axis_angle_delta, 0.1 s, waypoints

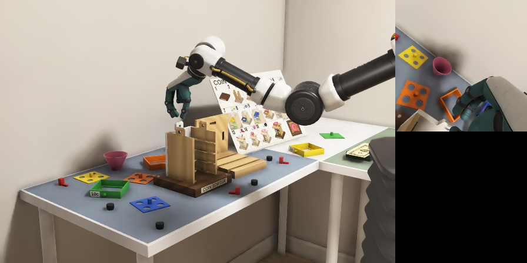R 666 -408 211, 2 -1 -100, 87 -49 2, 16, tips 15 33 123, 23 63 124, 6 64 125, -10 40 65, -21 39 59. Base. Camera 339 992 516, 18 -95 -24, -98 -19 -1

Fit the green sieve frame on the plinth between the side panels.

position: 0.0 0.0 1.5; rotation: 0.08 0.99 -0.07 0.5; gripper: 1.4; thumb: 0.0 0.4 -0.1; index: 0.0 -0.2 0.0; middle: 0.0 -0.3 -0.1; ring: 0.0 0.0 0.0; little: 0.0 0.0 0.0
base: 0.0 0.0 0.0
